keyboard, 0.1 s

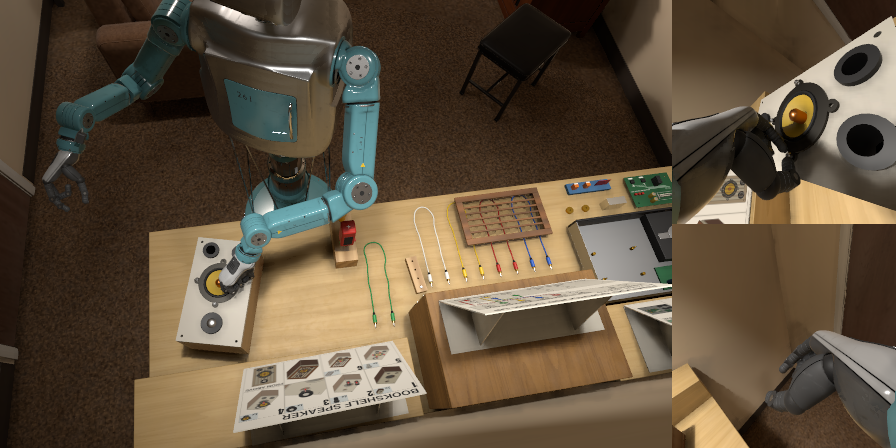R -644 1110 508, 36 64 -68, -88 0 -48, 20, tips 15 22 124, 16 71 125, 6 43 74. L -218 1260 328, 17 97 -20, 78 -1 62, 4, tips 17 -31 107, 19 -56 108, 7 -44 68. Base. Camera 2238, 4 92 38, 100 -4 0

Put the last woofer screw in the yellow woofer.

L> z5 thumb 0 -2 0 middle 0 1 1
